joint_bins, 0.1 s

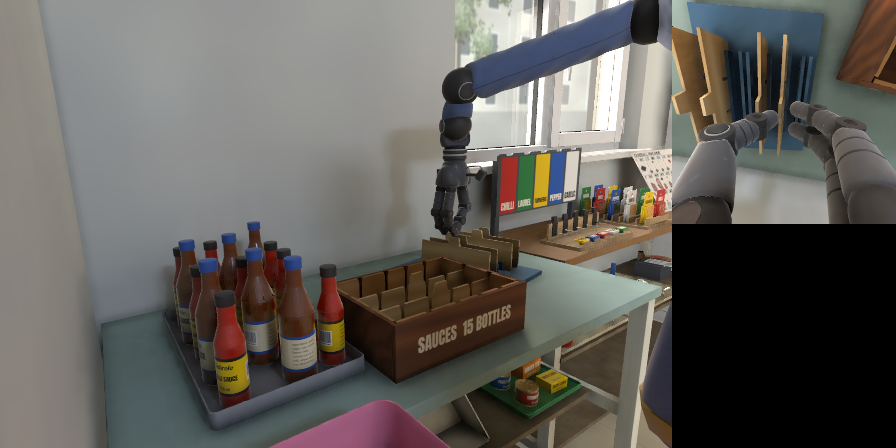R joints 117 29 -121 101 -69 19 54, 784 -149 144, 0 0 -100, -27 96 0, 14, tips 0 -19 176, 15 17 178, -15 17 178. Torso joints 573. Base. Camera -34 571 387, 89 -41 -21, -42 -90 -4

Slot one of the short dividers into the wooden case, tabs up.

126 128 128 128 129 126 128 23 128 128 128 128 128 128 128 128 128 128 128 128 128
